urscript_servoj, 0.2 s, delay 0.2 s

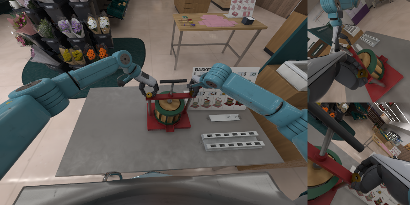R joints 49 46 -54 109 32 -80 57, 515 -236 242, -1 0 -100, 99 -11 -1, 23, tips 12 25 124, 23 64 125, 5 63 125. L joints 74 15 -77 65 98 -63 -52, 515 0 241, 0 -1 -100, 4 100 -1, 23, tips 19 -27 124, 23 -68 125, 5 -63 124. Torso joints 406. Base. Head -3 53. Camera 114 -4 695, 60 -3 -80, -5 -100 0
servoj([0.8592, 0.7943, -0.9362, 1.9069, 0.5522, -1.4021, 1.0005]) # right
rq_move(193) # right
set_thumb([0.012, 0.025, 0.124]) # right
set_index([0.023, 0.064, 0.125]) # right
set_middle([0.005, 0.063, 0.125]) # right
servoj([1.2872, 0.2675, -1.3407, 1.1371, 1.7051, -1.0987, -0.8990]) # left
rq_move(194) # left
set_thumb([0.019, -0.027, 0.124]) # left
set_index([0.023, -0.068, 0.125]) # left
set_middle([0.005, -0.063, 0.124]) # left
set_torso([0.406])
set_base([0.000, 0.000, 0.0000])
set_head([-0.0515, 0.9230])

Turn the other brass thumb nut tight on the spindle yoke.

servoj([0.8676, 0.7959, -0.9499, 1.9080, 0.5506, -1.4061, 1.0190]) # right
rq_move(232) # right
set_thumb([0.020, 0.056, 0.113]) # right
set_index([0.021, 0.046, 0.119]) # right
set_middle([0.005, 0.047, 0.118]) # right
servoj([1.2862, 0.2637, -1.3376, 1.1309, 1.7055, -1.1070, -0.9106]) # left
rq_move(233) # left
set_thumb([0.014, -0.055, 0.114]) # left
set_index([0.022, -0.049, 0.120]) # left
set_middle([0.006, -0.054, 0.120]) # left
set_torso([0.407])
set_base([0.000, 0.000, -0.0002])
